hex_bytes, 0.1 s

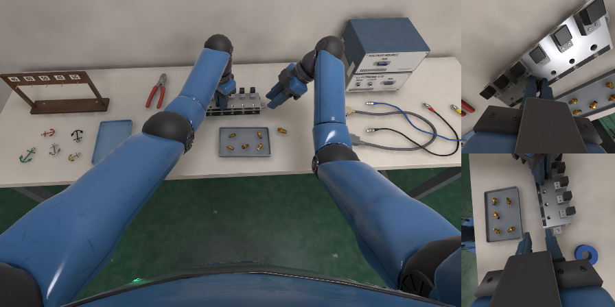R 135 619 564, -57 82 -3, -4 0 100, 30. L -32 665 588, 0 100 0, 71 0 -71, 12. Camera 705, 0 86 50, 100 0 0

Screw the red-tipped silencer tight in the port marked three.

800800800800800800AD48008008007FF8008E0FEA
